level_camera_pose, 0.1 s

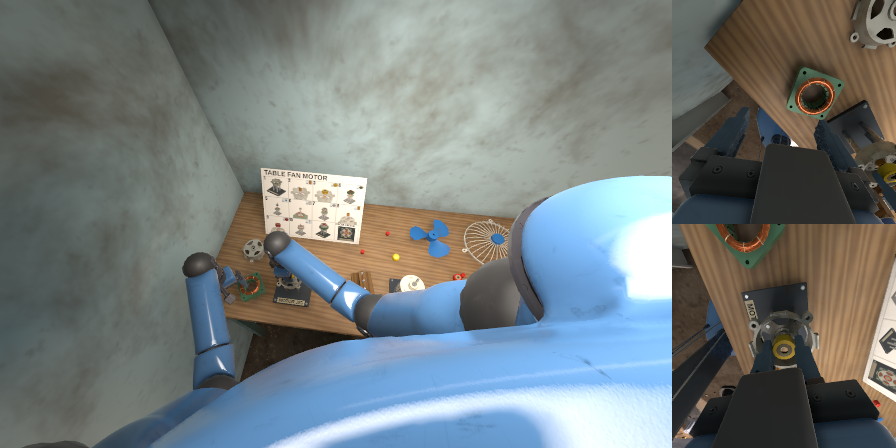R -164 827 315, 0 100 -1, 9 1 100, 31. L -364 833 254, 0 100 0, 83 0 56, 94. Base. Camera 1757, 0 84 54, 100 0 0
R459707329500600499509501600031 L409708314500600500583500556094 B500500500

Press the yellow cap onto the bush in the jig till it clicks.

R459708329500600499509501600000
